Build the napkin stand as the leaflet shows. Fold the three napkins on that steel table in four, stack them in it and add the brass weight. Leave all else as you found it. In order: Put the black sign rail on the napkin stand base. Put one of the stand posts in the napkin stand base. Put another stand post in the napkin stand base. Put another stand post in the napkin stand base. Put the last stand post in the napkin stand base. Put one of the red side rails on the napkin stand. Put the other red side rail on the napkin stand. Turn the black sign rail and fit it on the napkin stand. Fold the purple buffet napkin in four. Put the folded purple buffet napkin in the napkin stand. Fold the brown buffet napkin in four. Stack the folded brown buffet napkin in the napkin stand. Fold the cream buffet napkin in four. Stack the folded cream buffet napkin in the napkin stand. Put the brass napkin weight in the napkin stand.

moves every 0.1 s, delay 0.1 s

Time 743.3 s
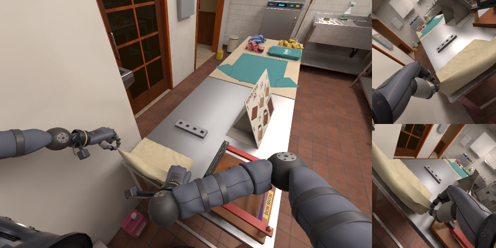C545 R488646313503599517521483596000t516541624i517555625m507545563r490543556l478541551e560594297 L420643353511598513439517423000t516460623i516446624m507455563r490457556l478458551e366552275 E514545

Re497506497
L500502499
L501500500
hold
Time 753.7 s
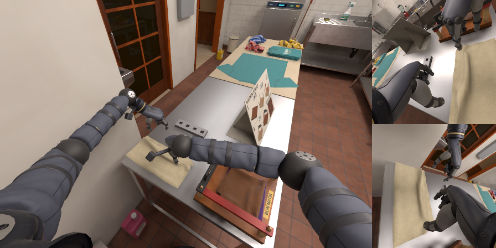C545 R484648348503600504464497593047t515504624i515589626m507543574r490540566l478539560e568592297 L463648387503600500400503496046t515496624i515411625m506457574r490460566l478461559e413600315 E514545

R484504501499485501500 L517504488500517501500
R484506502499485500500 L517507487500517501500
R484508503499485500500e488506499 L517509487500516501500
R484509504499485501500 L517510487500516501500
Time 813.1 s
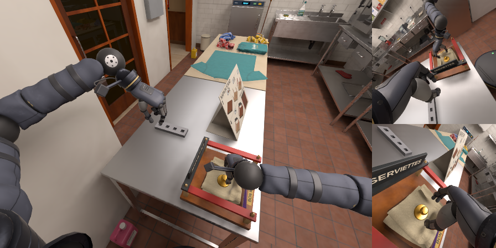C545 R541649325500600500521500598059t515509624i524584625m506584625r490540566l479540559e612586273 L472598349500600500401500517008t515470624i515437625m506456574r490460566l479461560e388568310 E514545

R505464496500496500500
R506464496500496500500
R509466494500496500500
R513468491499495500500
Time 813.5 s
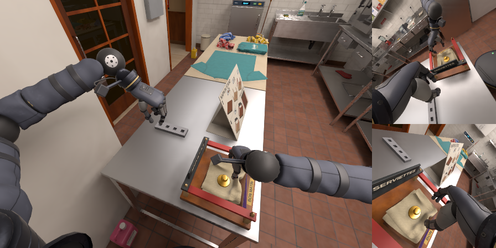C545 R543632323500600501515499599059t515509624i524584625m506584625r490540566l479540559e617578272 L472598349500600500401500517008t515470624i515437625m506456574r490460566l479461560e388568310 E514545

R519473487499493500500
R523477484500492500500
R525480482500491500500e523482462
R526481482500491500500e523481457
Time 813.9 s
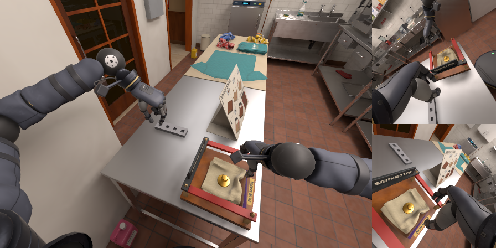C545 R551620318500600500506500600059t515509624i524584625m506584625r490540566l479540559e625570262 L472598349500600500401500517008t515470624i515437625m506456574r490460566l479461560e388568310 E514545

R526482482500492500500
R526481483500492500500
R526481483500491500500
R525482483500491500500
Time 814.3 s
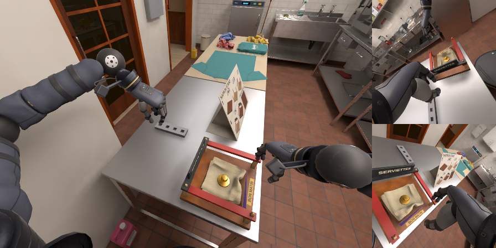C545 R562612310500600501493499600059t515509624i524584625m506584625r490540566l479540559e633563242 L472598349500600500401500517008t515470624i515437625m506456574r490460566l479461560e388568310 E514545

R520485486500493500500
R515489490499496500500
R508495495499498500500
R502499499
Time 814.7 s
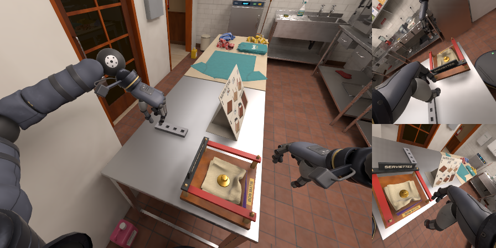C545 R571605304500600500482500598059t515509624i524584625m506584625r490540566l479540559e636560226 L471598349500600500401500517008t515470624i515437625m506456574r490460566l479461560e387568310 E514545

hold
hold
hold
hold
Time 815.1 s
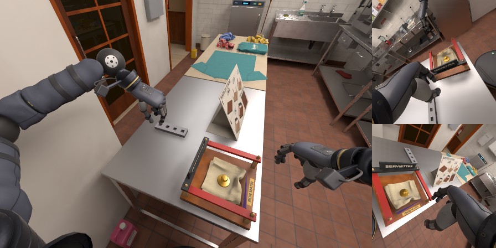C545 R571605303500600500482500598059t515509624i523584625m506584625r490540566l479540559e636560224 L472598349500600500401500517008t515470624i515437625m506456574r490460566l479461560e388568310 E514545

Rt500498500i500503500m500501500r500500501
Rt500491501i499510501m500507501r500498511l501498505
Rt500484500i498514501m499515501r498512541l501500525
Rt500482498i498517498m498519500r496539553l497523546
Rt500487498m498515499r497565540l491557539
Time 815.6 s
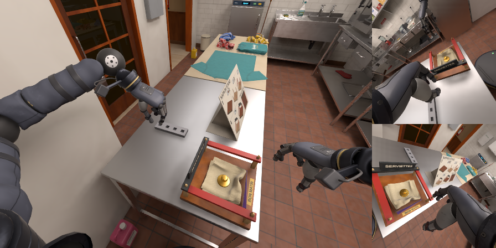C545 R571605303500600500482500598084t515497625i522597626m505595626r489542595l480537577e636560224 L472598349500600500401500517008t515470624i515437625m506456574r490460566l479461560e388568310 E514545

Ri499507498r500548516l492562516
Rr501525500l495542496
Rr501512498l500514495
Rl501505497
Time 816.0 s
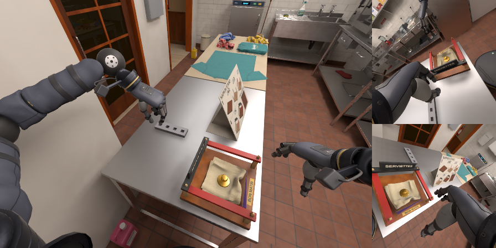C545 R571605303500600500482500598096t515488623i521606624m504606625r488599623l471601604e636560224 L472598349500600500401500517008t515470624i515437625m506456574r490460566l479461560e388568310 E514545

hold
hold
hold
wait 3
R500504502500496500500
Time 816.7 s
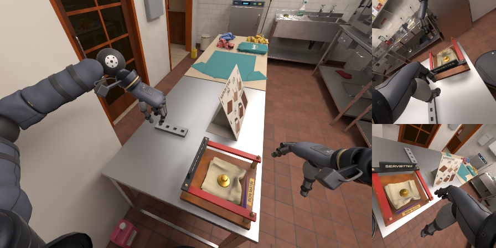C545 R571605303500600500482500598096t515487623i521606624m504606625r488607622l473602604e636560224 L472598349500600500401500517008t515470624i515437625m506456574r490460566l479461560e388568310 E514545

R499509504500492500500
R498514507500488500500
R497517509500485500500
R497519510500483500500
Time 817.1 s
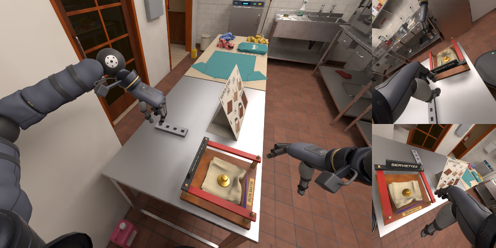C545 R571608305500600500471500596096t515487623i521606624m504606625r488607622l473602604e636561225 L472598349500600500401500517008t515470624i515437625m506456574r490460566l479461560e388568310 E514545

R498519510501483500500
R497519510501483500500
R497519509500483500500
R497519510500483500500
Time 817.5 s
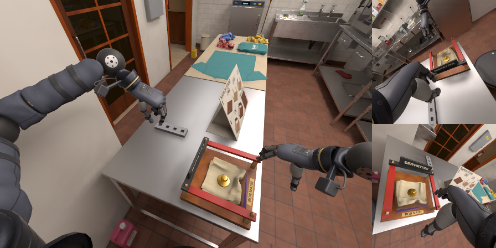C545 R569618310500600500445500584096t515487623i521606624m504606625r488607622l473602604e635564229 L472598349500600500401500517008t515470624i515437625m506456574r490460566l479461560e388568310 E514545

R497519510500483500500e499503514
R497519510500483500500
R497518510501484500500
R497519509500483500500
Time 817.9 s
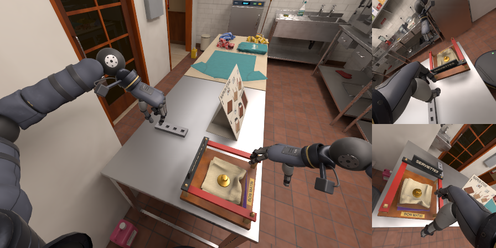C545 R568626314500600500426500567096t515487623i521606624m504606625r488607622l473602604e634565236 L471598349500600500401500517008t515470624i515437625m506456574r490460566l479461560e388568310 E514545

R497520509500483500500
R497520509500484500500
R497520507500486500500
R498520505501490500500
